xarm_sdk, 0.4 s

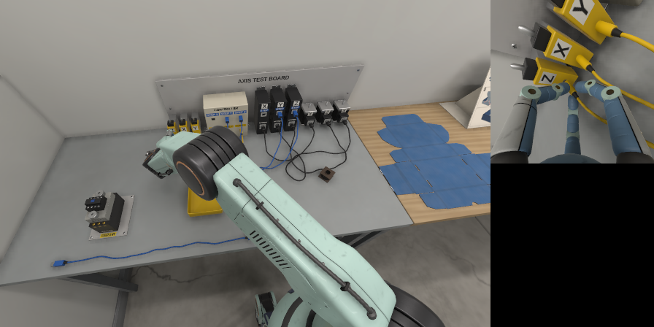R 669 415 897, 86 2 -52, -52 0 -86, 13, tips 0 -13 144, 13 7 145, -13 9 145. Base. Head -8 54. Camera 43 200 1542, 58 -8 -81, -14 -99 0
arm.set_servo_cartesian([668.5, 414.5, 896.8, -121.0, 0.3, -89.1])
arm.set_gripper_position(76)
arm.move_thumb(0.0, -13.0, 143.8)
arm.move_index(12.5, 6.8, 145.2)
arm.move_middle(-12.8, 9.3, 145.4)
base.move(0.0, 0.0, 0.0)
head.move(-8.0, 53.9)

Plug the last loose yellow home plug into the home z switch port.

arm.set_servo_cartesian([659.4, 413.9, 893.9, -121.4, 0.4, -87.6])
arm.set_gripper_position(57)
arm.move_thumb(0.0, -18.4, 146.5)
arm.move_index(7.4, 4.2, 146.2)
arm.move_middle(-8.8, 5.2, 146.3)
base.move(0.1, 0.0, 0.0)
